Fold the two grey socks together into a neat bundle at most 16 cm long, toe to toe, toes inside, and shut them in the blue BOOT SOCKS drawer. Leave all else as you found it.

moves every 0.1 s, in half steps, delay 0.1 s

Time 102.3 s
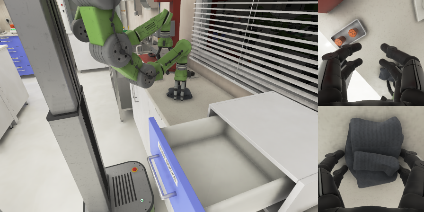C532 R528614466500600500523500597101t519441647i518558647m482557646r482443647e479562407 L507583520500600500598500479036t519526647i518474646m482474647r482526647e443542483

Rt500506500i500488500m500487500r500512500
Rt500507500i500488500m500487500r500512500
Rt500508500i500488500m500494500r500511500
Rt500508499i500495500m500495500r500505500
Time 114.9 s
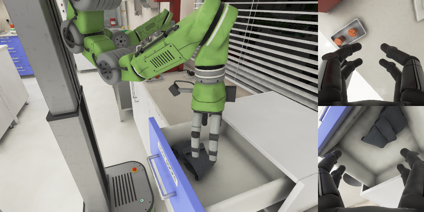C532 R529572324510599493531504595115t519434647i518566647m482566647r482434646e467542372 L507583520500600500598500479036t519526647i518474646m482474647r482526647e443542483

R496496472497476505500e513494485
R495496478499480504500e510496488
R497498486e507500492
Re502500498
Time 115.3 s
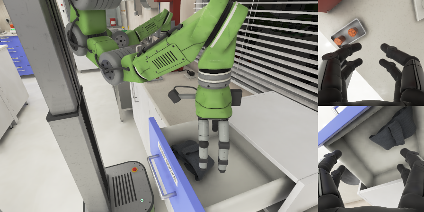C532 R528572319508599494517505598115t519434646i518566647m482566647r482434646e470541369 L507583519500600500598500479036t519526647i518474646m482474647r482526647e443542483

hold
hold
hold
hold
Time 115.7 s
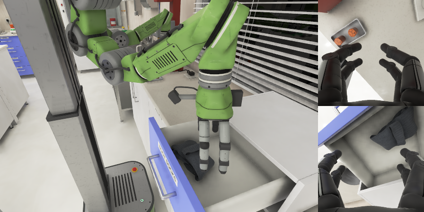C532 R528572319508599493517505598115t519434647i518566647m482566647r482434646e470541369 L507583520500600500598500479036t519526647i518474646m482474647r482526647e443542483

R478500490498490500500
R454500477496480499500e481510508 Le500498500
R433500465494474501500e473510510
R417500456491468504500e473510510 Le500496500
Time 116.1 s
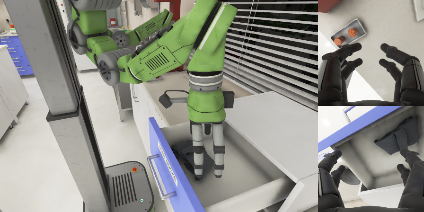C532 R520572314509599491504508600115t519434646i518566647m482566647r482434646e466542370 L507583519500600500598500479036t519526647i518474646m482474647r482526647e443542483

R412498453491464506500e475502509
R413500455493464508500e479490508 Le502506502
R421508455498464509500
R433522461504468511500
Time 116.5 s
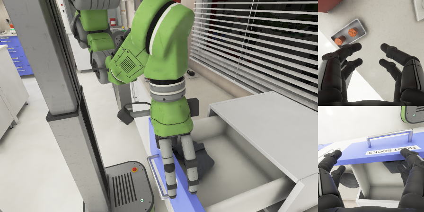C532 R502573304507599489477512596115t519434647i518566647m482566647r482434646e461541372 L507583520500600500598500479036t519526647i518474646m482474647r482526647e443542483

R462546475513482514500
R496566493517494513500
R543554511512500508500
R583524527
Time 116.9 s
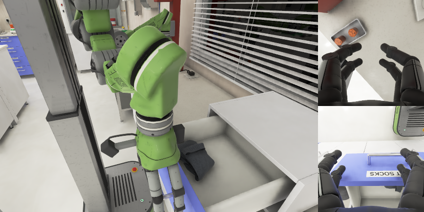C532 R501584302500600500468500595115t519434646i518566647m482566647r482434646e464542367 L507583519500600500598500479036t519526647i518474646m482474647r482526647e443542483

R602506536
R604500537
R604498537
R602498536
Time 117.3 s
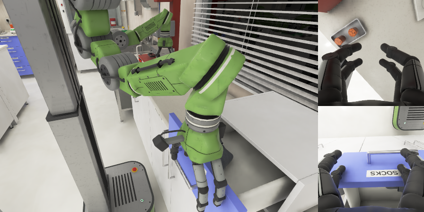C532 R523585310499600500468500595115t519434646i518566647m482566647r482434646e473543363 L507583519500600500598500479036t519526647i518474646m482474647r482526647e443542483

R594498531
R581498528
R564498523
R546498517
